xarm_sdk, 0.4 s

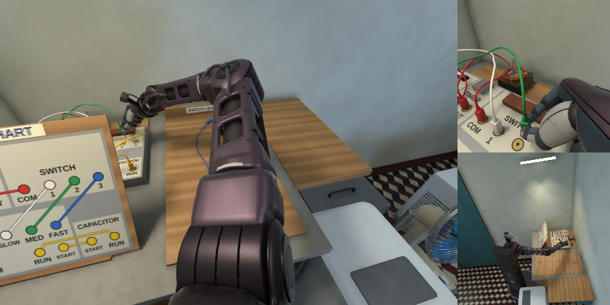R 497 -573 88, 52 40 -76, 60 -80 -1, 1, tips 13 30 104, 13 49 105, 6 38 53, -9 36 47, -18 35 42. Base. Head -80 42. Camera 65 -86 485, 13 -73 -67, -98 -17 0
arm.set_servo_cartesian([497.3, -573.4, 88.5, -179.3, -40.6, 36.4])
arm.set_gripper_position(9)
arm.move_thumb(12.8, 30.1, 104.0)
arm.move_index(13.2, 49.3, 105.3)
arm.move_middle(5.7, 37.8, 52.8)
arm.move_ring(-8.8, 35.6, 46.7)
arm.move_little(-18.4, 34.8, 42.5)
base.move(0.0, 0.0, 0.0)
head.move(-80.0, 42.0)

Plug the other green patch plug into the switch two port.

arm.set_servo_cartesian([502.9, -563.0, 82.6, -179.3, -40.6, 36.4])
arm.set_gripper_position(0)
arm.move_thumb(14.4, 44.6, 98.3)
arm.move_index(16.3, 34.8, 99.4)
arm.move_middle(5.7, 37.8, 52.7)
arm.move_ring(-9.0, 35.8, 46.4)
arm.move_little(-17.9, 34.4, 42.8)
base.move(0.0, -0.1, 0.0)
